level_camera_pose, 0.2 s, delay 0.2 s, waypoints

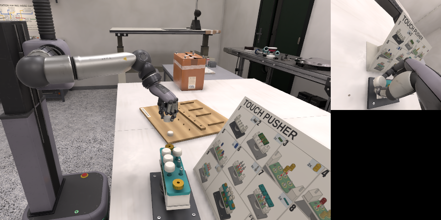R 12 300 640, 0 100 1, 85 1 -52, 12, tips 12 22 105, 12 56 105, 6 38 53, -9 36 47. Base. Camera 1220, 1 39 92, 100 -2 0
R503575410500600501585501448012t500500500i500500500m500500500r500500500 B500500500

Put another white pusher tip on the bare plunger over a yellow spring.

R508575383500600500582500443000t502510498i501491498
